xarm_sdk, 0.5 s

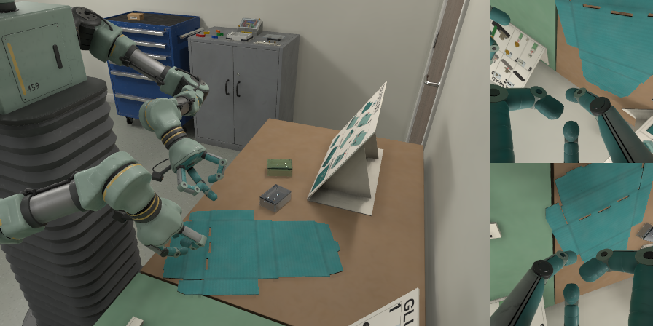R 598 -186 135, 18 37 -91, 40 82 41, 9, tips 0 0 147, 17 9 108, -16 10 109. L 591 -34 168, 73 -28 -62, -47 46 -76, 10, tips 0 0 147, 16 -10 108, -16 -10 108. Base. Camera 926 -646 688, -32 79 -53, 92 38 1
right.set_servo_cartesian([597.9, -185.6, 134.8, 155.9, 0.1, 153.7])
right.set_gripper_position(57)
right.move_thumb(0.0, 0.1, 146.9)
right.move_index(16.8, 9.4, 108.2)
right.move_middle(-16.3, 9.6, 108.6)
left.set_servo_cartesian([590.8, -33.6, 168.0, -129.5, 11.7, -120.3])
left.set_gripper_position(57)
left.move_thumb(0.0, -0.4, 146.6)
left.move_index(16.4, -9.6, 108.3)
left.move_middle(-16.5, -9.6, 108.1)
base.move(0.0, 0.0, 0.0)

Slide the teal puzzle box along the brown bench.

right.set_servo_cartesian([598.0, -185.8, 134.9, 155.9, 0.1, 153.7])
right.set_gripper_position(55)
right.move_thumb(0.0, 0.8, 147.5)
right.move_index(16.9, 9.4, 108.8)
right.move_middle(-16.7, 10.0, 108.7)
left.set_servo_cartesian([550.8, -28.0, 138.2, -148.1, 3.3, -111.7])
left.set_gripper_position(59)
left.move_thumb(0.0, -0.3, 146.7)
left.move_index(16.5, -9.7, 108.6)
left.move_middle(-16.5, -9.8, 108.7)
base.move(-0.1, 0.2, 0.0)
